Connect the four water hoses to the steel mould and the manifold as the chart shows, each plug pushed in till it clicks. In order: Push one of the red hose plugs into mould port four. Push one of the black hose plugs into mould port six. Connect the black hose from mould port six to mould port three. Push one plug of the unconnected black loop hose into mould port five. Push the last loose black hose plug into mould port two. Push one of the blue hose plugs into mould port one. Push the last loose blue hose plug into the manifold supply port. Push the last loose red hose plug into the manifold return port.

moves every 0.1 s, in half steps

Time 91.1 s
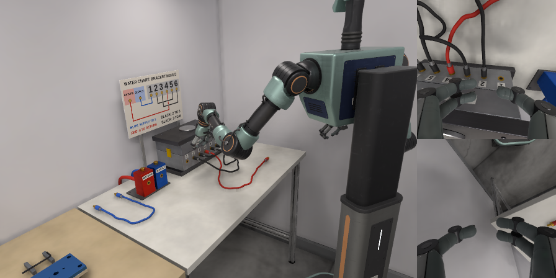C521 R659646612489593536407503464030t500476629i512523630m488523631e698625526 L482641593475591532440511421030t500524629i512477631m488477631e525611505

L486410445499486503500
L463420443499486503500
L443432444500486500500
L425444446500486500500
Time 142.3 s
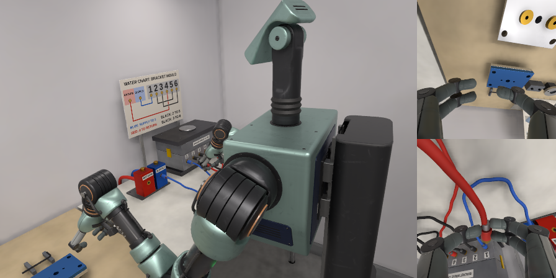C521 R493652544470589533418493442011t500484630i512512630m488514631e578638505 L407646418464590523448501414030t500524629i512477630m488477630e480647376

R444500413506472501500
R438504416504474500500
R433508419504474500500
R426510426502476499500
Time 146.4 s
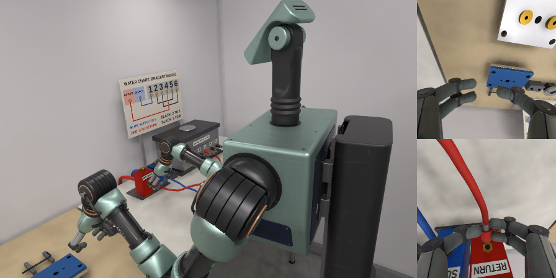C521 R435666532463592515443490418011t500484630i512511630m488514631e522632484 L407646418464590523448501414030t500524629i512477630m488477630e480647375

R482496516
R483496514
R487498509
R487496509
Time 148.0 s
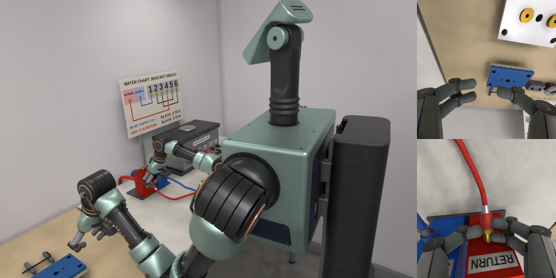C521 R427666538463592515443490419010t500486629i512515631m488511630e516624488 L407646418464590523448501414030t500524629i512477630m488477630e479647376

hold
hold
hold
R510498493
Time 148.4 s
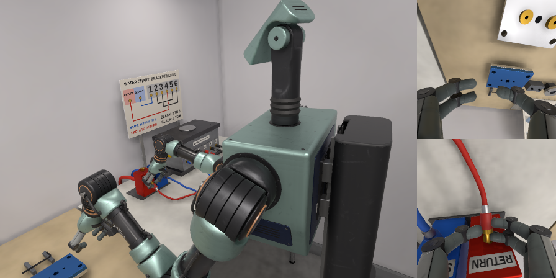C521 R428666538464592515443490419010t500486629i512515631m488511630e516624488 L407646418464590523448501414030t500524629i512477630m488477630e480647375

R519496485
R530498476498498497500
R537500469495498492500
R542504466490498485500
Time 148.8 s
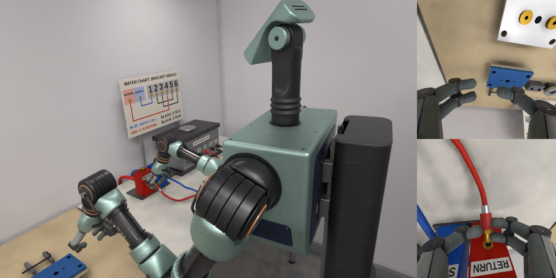C521 R433666533466593513443490418010t500486629i512515631m488511630e520629486 L407646418464590523448501414030t500524629i512477630m488477630e480647375

R543508463487496480500
R540514462484494475500
R534516464482494471500
R527518468480494473500
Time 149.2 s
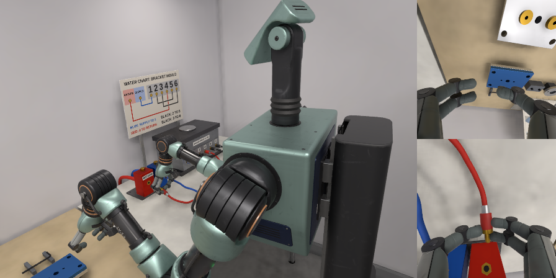C521 R441669527480598503444491417010t500486629i512515631m488511630e519629485 L407646418464590523448501414030t500524629i512477630m488477630e480647375

R526524471481492474500
R523532476485494476500
R519538481488496482500
R511532488492498491500
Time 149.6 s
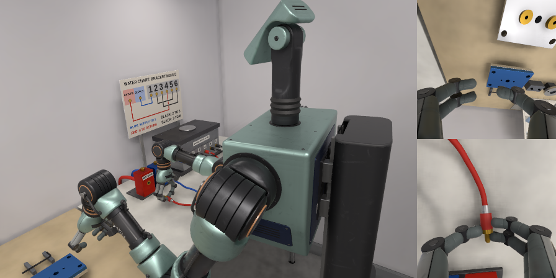C521 R446677520500599489446490416010t500486629i512515631m488511630e515624486 L407646418464590523448501414030t500524629i512477630m488477630e480647375

R506522494t500511494i500489495m500492496
R503510498500500500500t500504498i500496499m500497499
R503504498t500499500i500501500m500501500
Rt500498500i500502500m500502499
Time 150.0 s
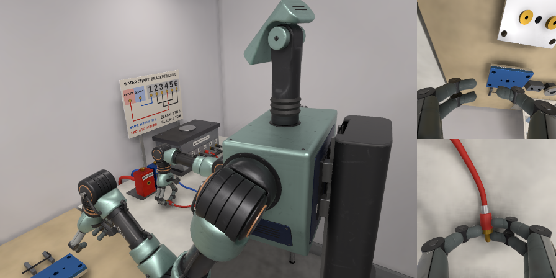C521 R447680520501599487447490416011t500485629i512515631m488512631e515624486 L407646418464590523448501414030t500524629i512477630m488477630e480647375

Rt500496500i500504500m500503499
Rt500495500i500505500m500504500
Rt500491500i500507499m500510500
Rt500494500
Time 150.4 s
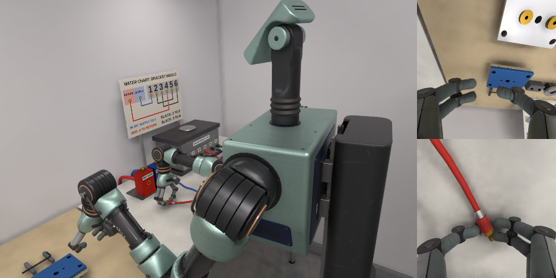C521 R447680520501599488447490416023t500479629i512520631m488517630e515624486 L407646418464590523448501414030t500524629i512477630m488477630e480647375

Rm500506500
Ri500501500
R503496498
R503486498501500502500
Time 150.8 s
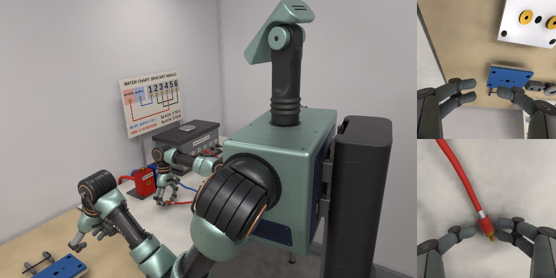C521 R447680520501599488447490416031t500475629i512523630m488523630e515624486 L407646418464590523448501414030t500524629i512477630m488477630e480647375

R503476498503498505500
R508466495506496513500
R515464490510496522500
R521470489513496527500
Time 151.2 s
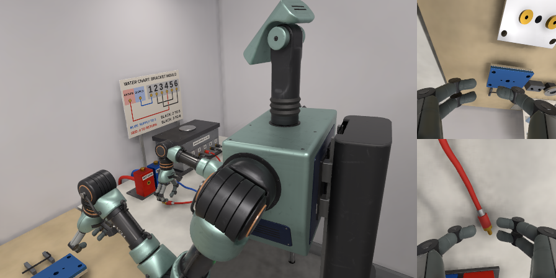C521 R447675519494599491449489415031t500475629i512523631m488523630e520631484 L407646418464590523448501414030t500524629i512477630m488477630e480647375

R520478487516494528500
R518484488516494528500
R517488489515494526500
R513492491510496520500
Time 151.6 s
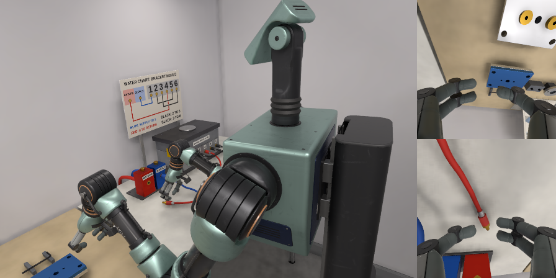C521 R451670517471596503455489411031t500475629i512523631m488523630e532643477 L407646418464590523448501414030t500524629i512477630m488477630e480647375

R508494495506498513500
R505496497504498507500
R503498498502500503500
R502498499501500502500
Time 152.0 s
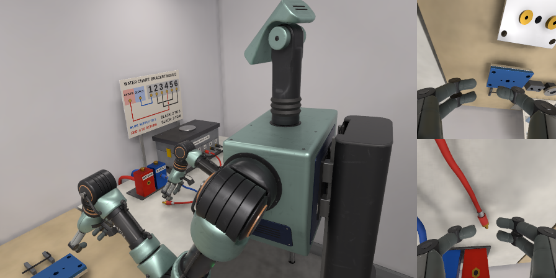C521 R452670516466594505457489410031t500475629i512523631m488523630e536645475 L407646418464590523448501414030t500524629i512477630m488477630e480647375

hold
hold
R500500500500494500500
R498502501500488500500
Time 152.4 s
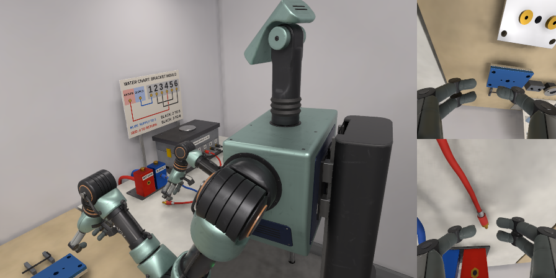C521 R452670516465594505460489409031t500475629i512523631m488523630e536645476 L407646418464590523448501414030t500524629i512477630m488477630e480647375

R494506506500478500500
R493508507500472500500
R491512508500468500500
R493516507501468502500
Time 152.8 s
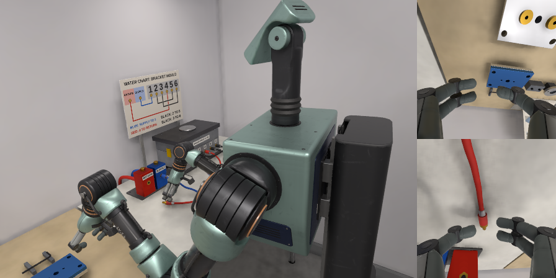C521 R450673518465594497479489403031t500475629i512523631m488523630e535644479 L407646418464590523448501414030t500524629i512477630m488477630e480647375

R494524506501476502500
R497534502501484502500t500504500i500497500m500497500
R500534500t500504499i500498499m500498499
R502526499500498500500t500503500i500498500m500497500
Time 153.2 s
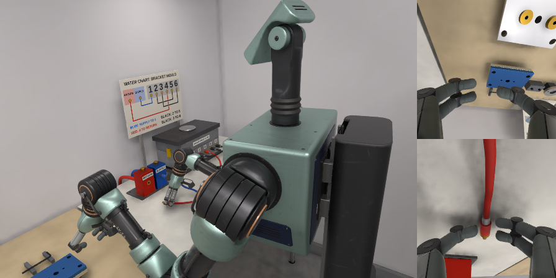C521 R449680519465593494489490401026t500479629i512521630m488521630e536643481 L407646418464590523448501414030t500524629i512477630m488477630e480647375

R502512499t500503499i500497499m500498499
Rt500500501i500499501m500499501
Rt500502499i500497499m500498499
Rt500501501i500497501m500498501
Rt500504500i500495500m500496500
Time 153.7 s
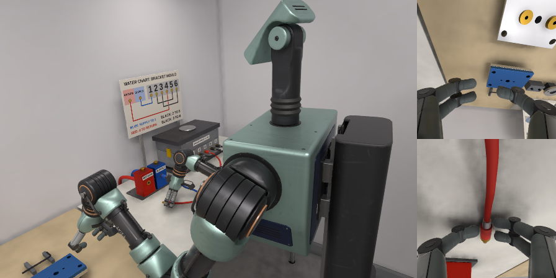C521 R449681519465593494489490401020t500481629i512518630m488519630e536644481 L407646418464590523448501414030t500524629i512477630m488477630e480647375

Rm500496501
Rt500504500i500495500m500495500
Ri500495500m500495500
Rt500498500i500501500m500495500
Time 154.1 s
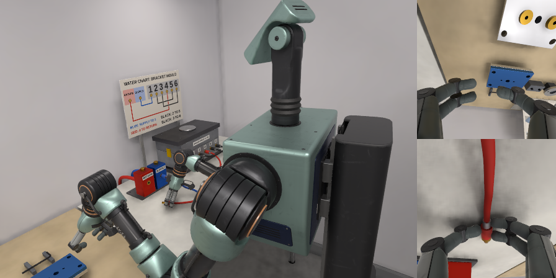C521 R449681519465593494489490401013t500484630i512514631m488514631e536644481 L407646418464590523448501414030t500524629i512477630m488477630e480647375

Rt500502498i500498499m500498499
Rt500508495i500494496m500495496
Rt500514492i500489494m500491494
Rm500490494
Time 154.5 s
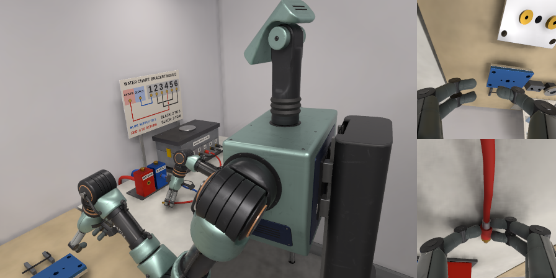C521 R449681519465593494489490401012t500484629i512513630m488514630e536644481 L407646418464590523448501414030t500524629i512477630m488477630e480647375

Rt500514492i500489494m500488494
hold
hold
R502482499
R502464499
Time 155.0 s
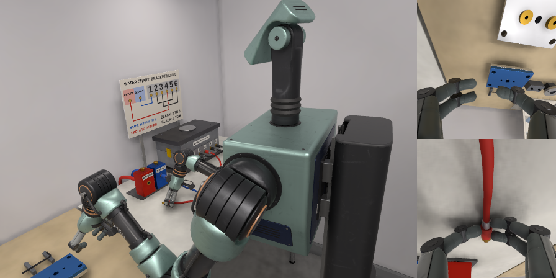C521 R449680518465593494489490401012t500484629i512513630m488514630e536643481 L407646418464590523448501414030t500524629i512477630m488477630e480647375

R502442499
R502432499
R502438499
R502454499
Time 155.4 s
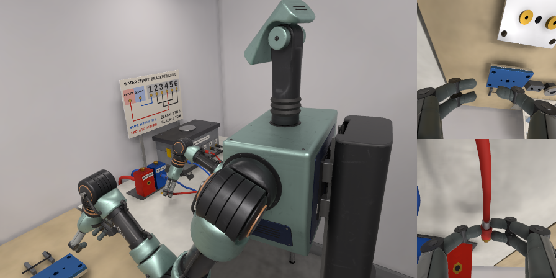C521 R449667519465593494489490401012t500484629i512513630m488514630e533641483 L407646418464590523448501414030t500524629i512477630m488477630e480647375

R502476499
hold
hold
hold
